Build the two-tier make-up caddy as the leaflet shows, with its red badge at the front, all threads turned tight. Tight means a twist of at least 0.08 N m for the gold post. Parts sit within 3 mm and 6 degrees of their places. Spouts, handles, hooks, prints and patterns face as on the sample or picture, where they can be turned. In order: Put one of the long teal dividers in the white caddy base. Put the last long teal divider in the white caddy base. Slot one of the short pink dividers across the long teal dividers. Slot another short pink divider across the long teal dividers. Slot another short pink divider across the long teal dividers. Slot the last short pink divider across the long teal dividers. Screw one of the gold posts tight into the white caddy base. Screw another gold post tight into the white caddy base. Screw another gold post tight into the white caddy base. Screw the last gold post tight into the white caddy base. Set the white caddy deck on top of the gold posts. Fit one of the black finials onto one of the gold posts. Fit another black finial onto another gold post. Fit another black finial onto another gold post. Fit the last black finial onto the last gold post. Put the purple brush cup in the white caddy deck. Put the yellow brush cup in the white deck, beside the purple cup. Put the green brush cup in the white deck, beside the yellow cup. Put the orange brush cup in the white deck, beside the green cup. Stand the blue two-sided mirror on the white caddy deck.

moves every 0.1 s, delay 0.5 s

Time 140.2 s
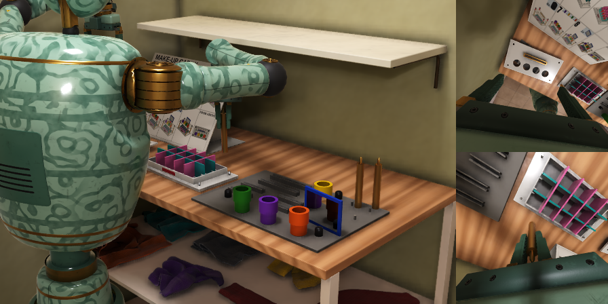C519 R492633705502600501400502504017e521582636 L397590766500600500588500452110e343549720

R460507525500488501500
R462509518500489500500
R471509510500491500500
R481506504500494500500
R491503501
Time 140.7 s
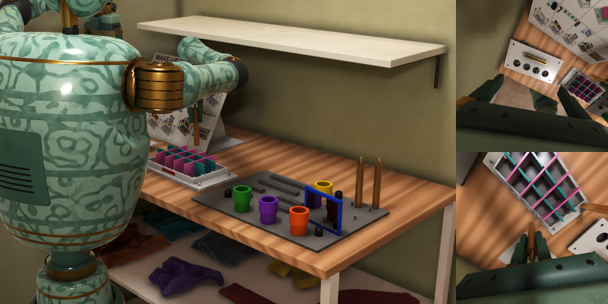C519 R470635725501600502403501478017e498584656 L397590766500600500588500452110e343549720

hold
hold
hold
hold
hold
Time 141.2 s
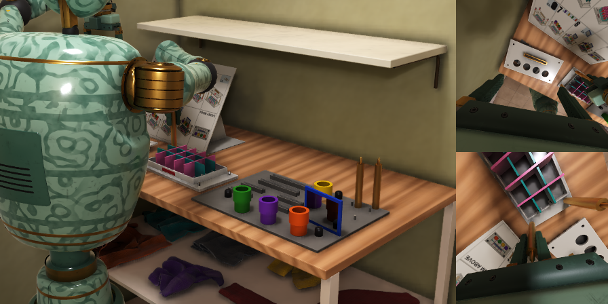C519 R454639733500600500407501462017e478586664 L397590766500600500588500452110e343549720

R501499499
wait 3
R500500499
R499502499499500501500
R499504499
R499504499
R500504499
R500504499
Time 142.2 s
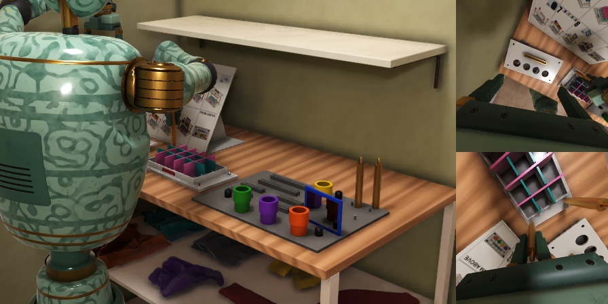C519 R454639733500600501407501462017e478586664 L397590766500600500588500452110e343549720

R500505500
R499504500
R499504499
R500504499
R500503499
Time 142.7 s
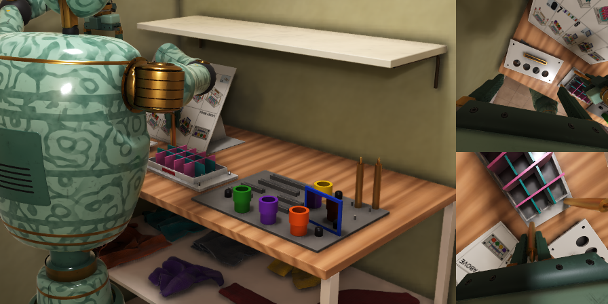C519 R454641732500600500407499462017e477587664 L397590766500600500588500452110e343549720

R500499500
hold
hold
hold
hold
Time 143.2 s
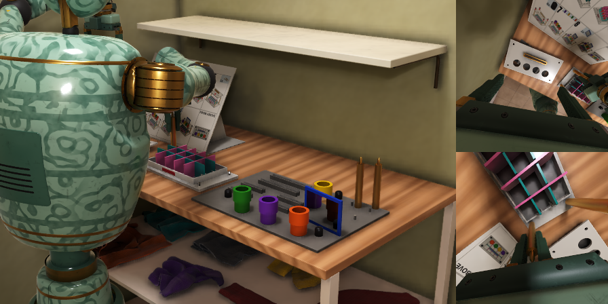C519 R454644732500600500407500462017e477589664 L397590766500600500588500452110e343549720

hold
R500499500500525500504
R499499500500550500500
R500499500500557500500
R500499500499559500500
R500499500499560500500e499492501
R500499500500559499500
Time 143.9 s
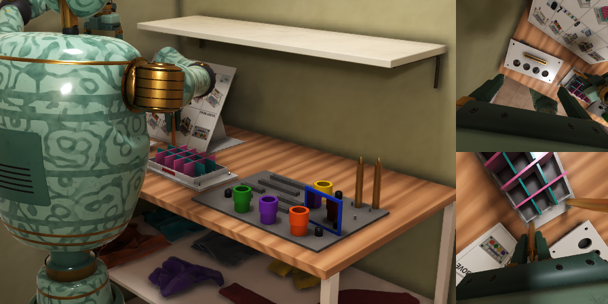C519 R454644732500600500407500462017e477589664 L397590766500600500588500452110e343549720

R500499500500559499500
R501499500499558499500
R501499499499558499500
R501499499499559499500e500492501
R501499499499558499500
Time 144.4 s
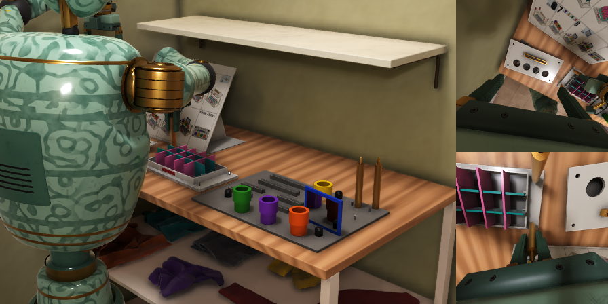C519 R453644732499600500420500561017e477587664 L397590766500600500588500452110e343549720

R501499499499559499500
R501499499499559499500
R500499499499558500500e498492501
R500499498499559500500
R500499498499559500500
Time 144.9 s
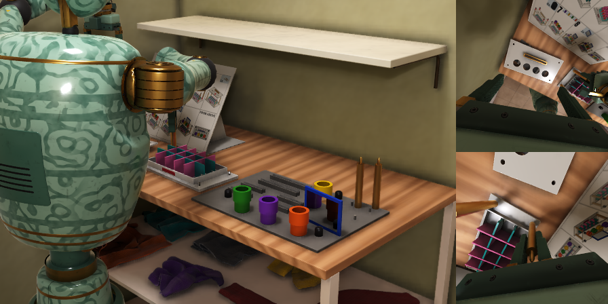C519 R453644733499600500519500598017e478584664 L397590766500600500588500452110e343549720

R500499498499559500500
R500499498499558500500e497492501
R500499498499558500500
R500499498499559499500
R500500498499558499500
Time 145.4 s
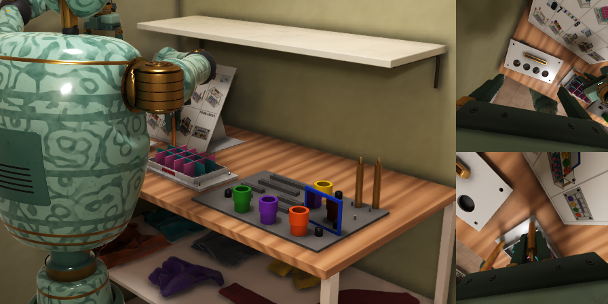C519 R454644733500600500597500526017e477580665 L397590766500600500588500452110e343549720

R500500499500559499500
R499500499499558499500
R499500499499555499500
R499500499499533499500
hold
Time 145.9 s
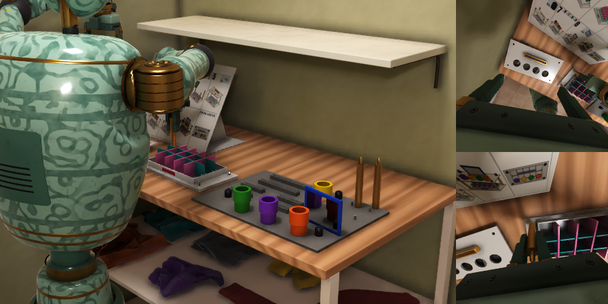C519 R454644733500600500566500424017e476576665 L397590766500600500588500452110e343549720

R500499499500502500500
hold
hold
R499500499499499500510
R499500499499499500507
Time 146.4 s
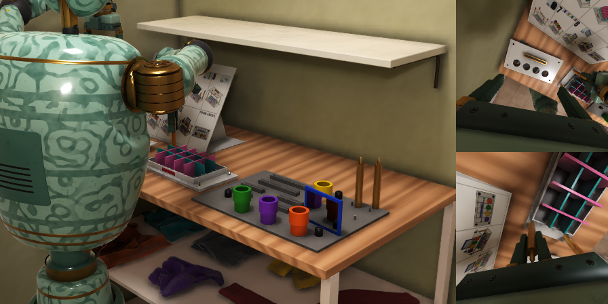C519 R454644733500600500476500403017e475574665 L397590766500600500588500452110e343549720

hold
hold
R500499499500496500500
R500499499500476500500
R500499500500453500500
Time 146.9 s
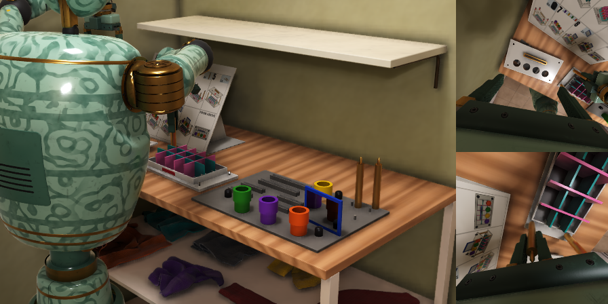C519 R454644733500600500474500403028e475574665 L397590766500600500588500452110e343549720

R500500500500444501500
R500500499501442501500
R500500499501441501500e504504500
R500499499500442500500
R500499500500442500500
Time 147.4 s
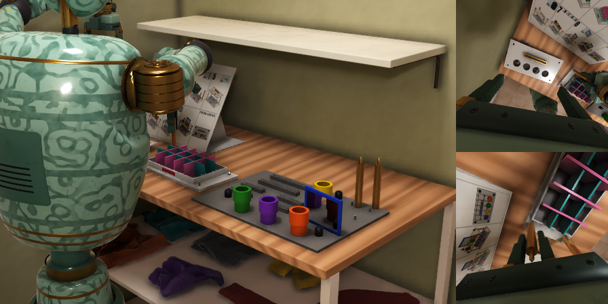C519 R454644732500600499490499400024e475575665 L397590766500600500588500452110e343549720

R500500500500441501500
R500499499500442501500
R500499499501442500500
R500500500501441500500e500503500
R500500500500442500500
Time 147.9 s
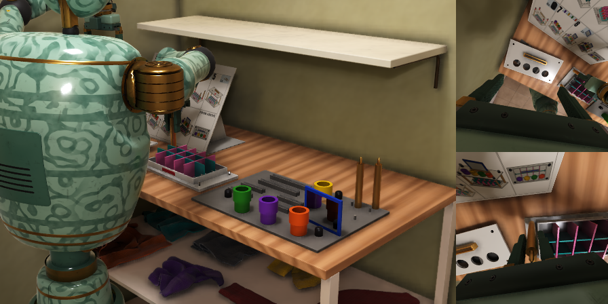C519 R454644732500600500584500446024e477578665 L397590766500600500588500452110e343549720

R499499499500442500500
R499500499500441501500
R500500500500442501500
R500499500501442500500
R500499499501442500500e502503499
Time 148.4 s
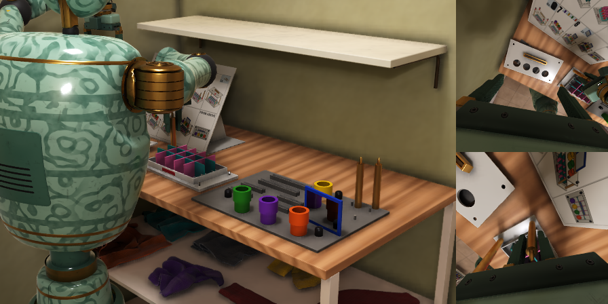C519 R454644733500600500585500552024e477582665 L397590766500600500588500452110e343549720

R500499499500441501500
R500499500500441501500
R500500500501441500500
R500500499501442500500
R500499499500446501487
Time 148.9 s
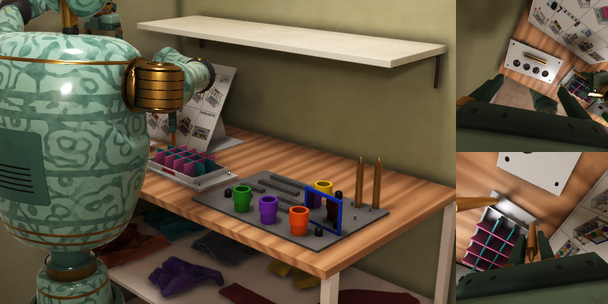C519 R454644733500600500491500600024e477586664 L397590766500600500588500452110e343549720

R500500499500466500500
R500500500500488500500e501498499
hold
R500500500500505500500
R500500500500526500500
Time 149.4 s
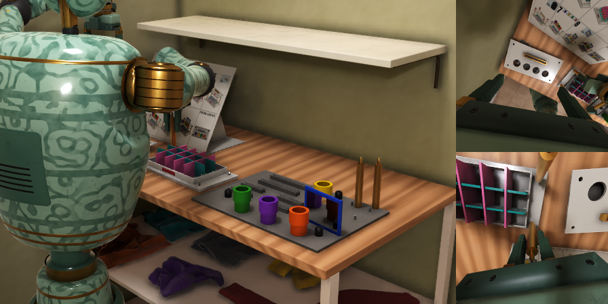C519 R454644733500600500407500536024e476589664 L397590766500600500588500452110e343549720

R500500500500547500500
R500500500500556499500
R500500499500558499500
R500500499500558499500e502493501
R500500499499558499500
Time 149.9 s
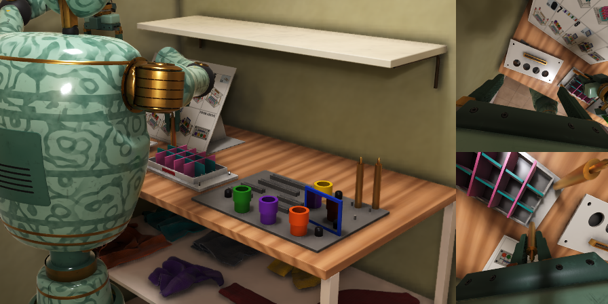C519 R454644732500600499400500508017e476589664 L397590766500600500588500452110e343549720

R500500499499558499500
R500500499499559499500
R500500499499558499500
R500500499499558499500e499492501
R500500499499559499500
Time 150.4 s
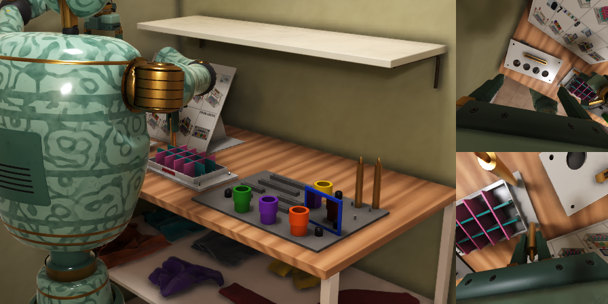C519 R453644733499600500455500589017e477587664 L397590766500600500588500452110e343549720

R500500499499558500500
R500500499499558500500
R500500499499559500500
R500500499499559500500e498491501
R500500499499558500500
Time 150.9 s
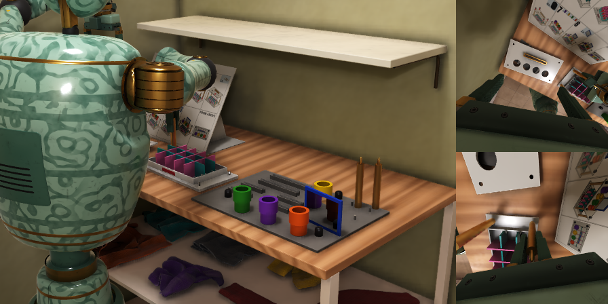C519 R454644733500600500560500580017e477584664 L397590766500600500588500452110e343549720

R500500499499558499500
R500500499499559499500
R500500499500559499500
R500500499500557499500e498491501
R500500499499559499500
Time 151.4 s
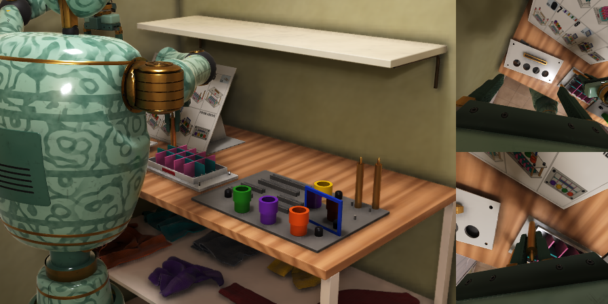C519 R454644733500600500598500481017e477580665 L397590766500600500588500452110e343549720

R500500499499554499500
R500500499500533499500
R500500499499512499500
hold
hold
